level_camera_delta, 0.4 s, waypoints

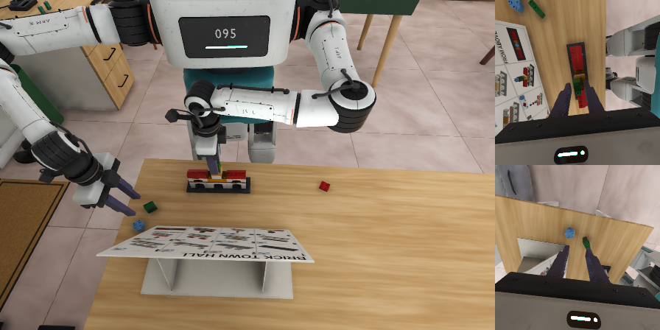R -329 632 288, 20 98 0, 1 0 100, 41. L -96 601 405, 0 100 0, 1 0 100, 32. Base. Camera 741, 1 83 56, 100 -1 0

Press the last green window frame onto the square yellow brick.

R508511515500509501507 L518471501500500500516 B500500500
